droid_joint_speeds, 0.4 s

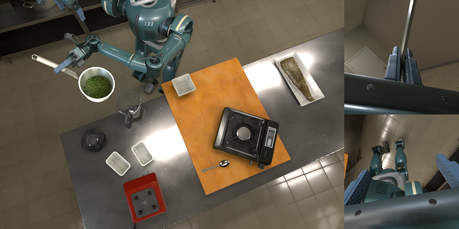R joints 161 35 -117 84 144 -115 47, 333 -208 506, -1 0 -100, 0 -100 0, 110. L joints 109 5 -89 88 6 -77 -150, 598 -82 497, 97 -11 22, 14 -53 -84, 6. Torso joints 452. Camera 732 560 1343, -24 -14 -96, -51 86 1

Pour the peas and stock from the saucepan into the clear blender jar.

[0.00, 0.00, 0.00, 0.00, 0.00, 0.00, 0.00, 0.00, 0.00, 0.00, 0.00, 0.00, 0.00, 0.00, 0.00, 1.00, 0.000]
